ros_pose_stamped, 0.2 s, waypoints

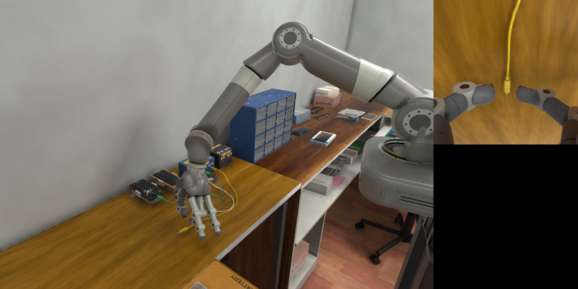R 648 234 39, 5 27 -96, -91 41 7, 26, tips 0 -26 157, 30 125 157, 0 24 160, -30 124 157. Base. Camera 199 854 661, 43 -80 -41, -88 -47 -1
pose: {position: {x: 0.6477, y: 0.2339, z: 0.0392}, orientation: {x: -0.535, y: 0.833, z: 0.102, w: 0.097}}
gripper: {position: 0.0260}
thumb: {thumb_x: 0.0000, thumb_y: -0.0255, thumb_z: 0.1575}
index: {index_x: 0.0303, index_y: 0.1250, index_z: 0.1567}
middle: {middle_x: 0.0000, middle_y: 0.0237, middle_z: 0.1602}
ring: {ring_x: -0.0303, ring_y: 0.1243, ring_z: 0.1571}
base: {forward: 0.0000, left: 0.0000, turn_left: 0.000}

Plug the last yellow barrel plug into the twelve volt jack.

pose: {position: {x: 0.6471, y: 0.2385, z: 0.0380}, orientation: {x: -0.543, y: 0.827, z: 0.102, w: 0.100}}
gripper: {position: 0.0258}
thumb: {thumb_x: 0.0000, thumb_y: -0.0254, thumb_z: 0.1575}
index: {index_x: 0.0303, index_y: 0.1255, index_z: 0.1563}
middle: {middle_x: 0.0000, middle_y: 0.0236, middle_z: 0.1603}
ring: {ring_x: -0.0303, ring_y: 0.1242, ring_z: 0.1571}
